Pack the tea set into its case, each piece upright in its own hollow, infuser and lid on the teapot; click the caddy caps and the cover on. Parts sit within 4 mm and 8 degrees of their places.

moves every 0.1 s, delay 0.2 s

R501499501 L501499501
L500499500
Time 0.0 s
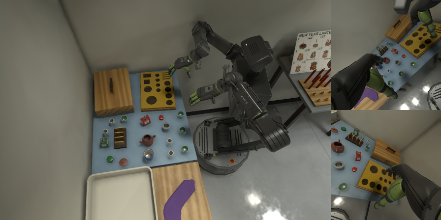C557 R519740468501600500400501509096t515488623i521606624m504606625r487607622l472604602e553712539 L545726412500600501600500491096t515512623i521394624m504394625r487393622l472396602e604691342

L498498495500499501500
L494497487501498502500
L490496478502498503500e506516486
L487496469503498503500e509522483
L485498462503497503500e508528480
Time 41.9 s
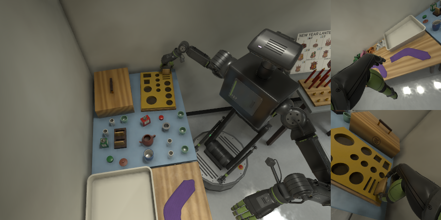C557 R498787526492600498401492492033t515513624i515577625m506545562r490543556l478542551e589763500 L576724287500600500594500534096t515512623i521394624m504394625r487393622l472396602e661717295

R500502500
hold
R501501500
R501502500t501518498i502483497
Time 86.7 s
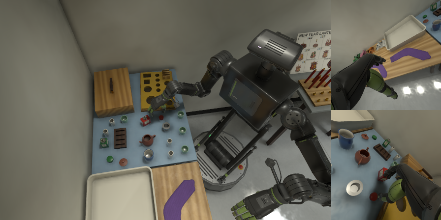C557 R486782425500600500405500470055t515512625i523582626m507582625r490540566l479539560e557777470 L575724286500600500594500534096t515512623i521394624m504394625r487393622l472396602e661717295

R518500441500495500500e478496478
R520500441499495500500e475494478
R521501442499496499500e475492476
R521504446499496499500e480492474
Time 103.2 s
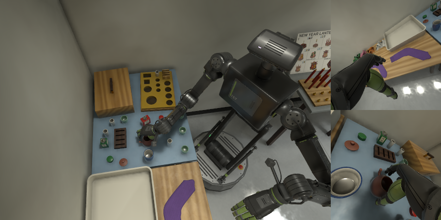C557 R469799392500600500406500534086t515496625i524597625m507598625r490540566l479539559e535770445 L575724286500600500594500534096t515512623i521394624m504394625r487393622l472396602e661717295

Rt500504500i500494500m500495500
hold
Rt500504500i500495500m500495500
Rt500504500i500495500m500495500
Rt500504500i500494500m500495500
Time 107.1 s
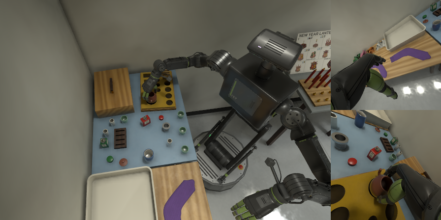C557 R473789467500600500431500428064t515505624i524584625m506583625r490542556l478541551e556753514 L575724287500600500594500534096t515512623i521394624m504394625r487393622l472396602e661717295

hold
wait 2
R501498499
hold
hold
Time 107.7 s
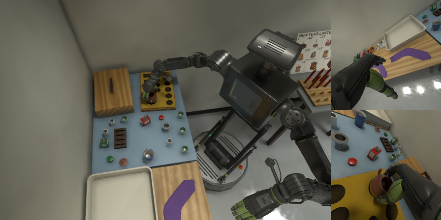C557 R473789467500600500431500428064t516505624i524584625m506583625r490543556l478541551e556753514 L575724287500600500594500534096t515512623i521394624m504394625r487393622l472396602e661717295

R500499500
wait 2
R500500501498500500500
R500502502497500500500
R500503502
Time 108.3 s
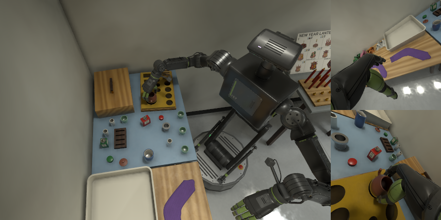C557 R473789466500600500431500428064t516505624i524584625m506583625r490543556l478541551e556753513 L575724287500600500594500534096t515512623i521394624m504394625r487393622l472396602e661717295

R499502501
R499502500
R499502500
R500503500
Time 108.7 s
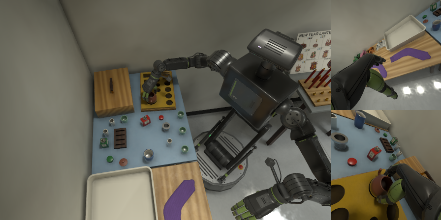C557 R472790467500600498431498428064t516505624i524584625m506583625r490543556l478541551e556754513 L575724287500600500594500534096t515512623i521394624m504394625r487393622l472396602e661717295

R501504500
R501504500
R501504500
R500504500
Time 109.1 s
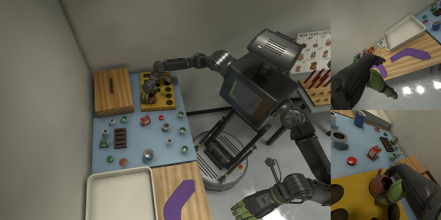C557 R472792467500600498431499428064t516505624i524584625m506583625r490543556l478541551e556754513 L575724287500600500594500534096t515512623i521394624m504394625r487393622l472396602e661717295

R500504500
R501503500
R501504500
R501504500
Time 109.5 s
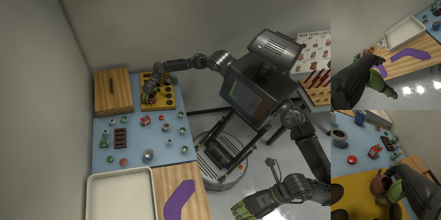C557 R472795467500600498431498428064t516505624i524584625m506583625r490543556l478541551e557755512 L575724287500600500594500534096t515512623i521394624m504394625r487393622l472396602e661717295

R500503500
R501503500
hold
hold
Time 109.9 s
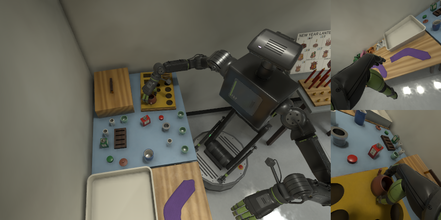C557 R472796467500600498431498428064t516504624i524584625m506583625r490543556l478541551e557755512 L575724287500600500594500534096t515512623i521394624m504394625r487393622l472396602e661717295

R501501501t500512500i499494500m500495499
R501500501t500501500i500500501m500499500
R501499500t500498500i500502500m500502500
Rt500496500i500504500m500504500
R500498501t500493500i500510499m500511500r500499502l500499501
R500497501i500509500r500500504l501498505
R501491500t500499500i500505500m500506500r500499504l500499504e500501499
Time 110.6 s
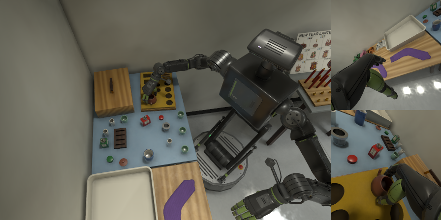C557 R472796467500600498431499428069t515502624i524586625m506586625r490543556l478541551e557755512 L575724287500600500594500534096t515512623i521394624m504394625r487393622l472396602e661717295

R501484500t500502500m500501500r501497504l501498504
R499471499r500498504l501499504
R496459497r500499505l501500504
R486453488499499500500t500501500
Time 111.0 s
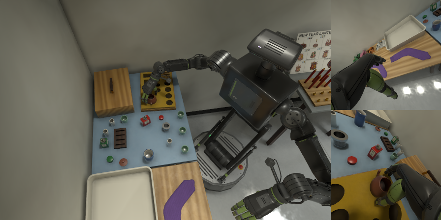C557 R472792467500600498431498428082t515498624i524595625m506595625r490541561l478540555e556755512 L575724287500600500594500534096t515512623i521394624m504394625r487393622l472396602e661717295

R475455478500497500500
R462471468500496500500l500500501
R454489462500495500500
R452498461501495500500
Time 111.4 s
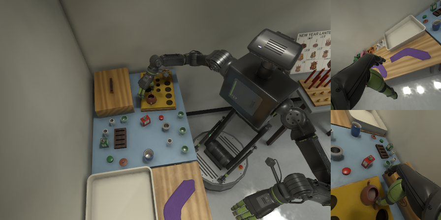C557 R466774461500600498432498426080t515499624i524595625m506594625r490540566l479539559e544749514 L575723287500600500594500534096t515512623i521394624m504394625r487393622l472396602e661717295

R454499462501495501500e452491465
R454502462500495501500e457500454
R455508460499495501500
R464522467500496501500
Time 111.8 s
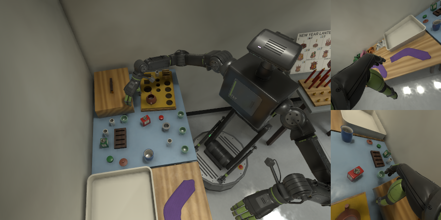C557 R446772445501600500438500422080t515499624i524595625m506594625r490540566l479539560e521741503 L575724286500600500594500534096t515512623i521394624m504394625r487393622l472396602e661717295

R476537477500497501500
R488542487
R496537494
R500528498
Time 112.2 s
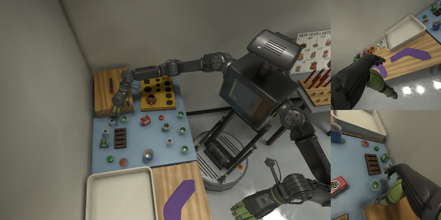C557 R431781432502600500442501418080t515499624i524595625m506594625r490540566l479539560e509742483 L575724286500600500594500534096t515512623i521394624m504394625r487393622l472396602e661717295

R501517500
R501508499
hold
hold
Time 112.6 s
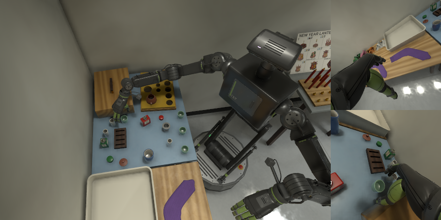C557 R429793430501600499443500418080t515499624i524595625m506594625r490540566l479539560e510746479 L575724287500600500594500534096t515512623i521394624m504394625r487393622l472396602e661717295

hold
hold
R501503501500500501500t500507500i500495500m500495500
R501508500501500501500
R502512499t499507500i500495500m500495500
